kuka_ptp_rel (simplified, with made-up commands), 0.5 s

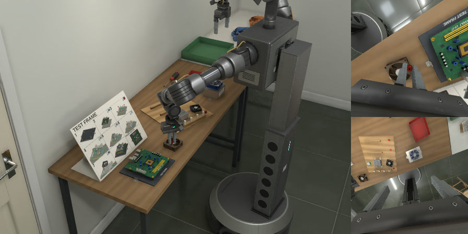R joints 154 11 -121 121 -42 45 -158, 376 -90 489, 0 0 -100, 0 -100 0, 110. L joints 74 83 -113 118 -56 -19 86, 287 503 76, 0 0 -100, 57 82 0, 14. Torso joints 856. Base. Camera -740 1876 1400, 49 -67 -56, -80 -59 1

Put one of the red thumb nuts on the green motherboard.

R: PTP_REL {A1 -0.08, A2 0.06, A3 -0.16, A4 -0.08, A5 -0.03, A6 -0.02, A7 -0.23}
L: PTP_REL {A1 -3.94, A2 6.69, A3 -0.48, A4 -8.50, A5 7.07, A6 5.77, A7 11.78}
L: GRIP(7.6)
